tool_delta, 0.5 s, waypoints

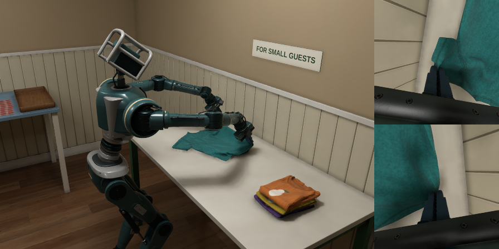R 365 810 1708, 49 81 31, 70 -58 42, 3. L 215 744 1969, 50 81 31, -70 59 -42, 3. Base. Camera 874, 0 38 92, 100 0 0

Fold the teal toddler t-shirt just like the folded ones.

R497496518499505493497 L505509543503495493497 B500500500
